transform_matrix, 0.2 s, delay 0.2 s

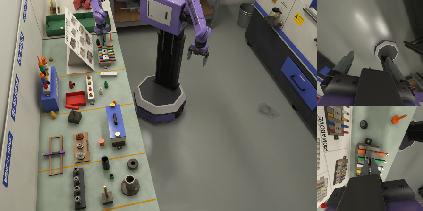R 423 -282 106, -1 0 -100, -91 41 1, 9. L 380 431 246, 0 0 -100, 0 -100 0, 94. Base. Camera 1646 858 1351, -57 -30 -76, -52 85 6
right matrix: -0.409 -0.913 -0.010 0.423 -0.913 0.409 0.004 -0.282 0.000 0.011 -1.000 0.106; gripper: 0.009
left matrix: 1.000 0.000 0.000 0.380 0.000 -1.000 0.000 0.431 0.000 0.000 -1.000 0.246; gripper: 0.094
base: 0.000 0.000 0.000

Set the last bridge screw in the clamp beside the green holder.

right matrix: -0.409 -0.912 -0.009 0.423 -0.912 0.409 0.004 -0.282 0.000 0.010 -1.000 0.093; gripper: 0.000
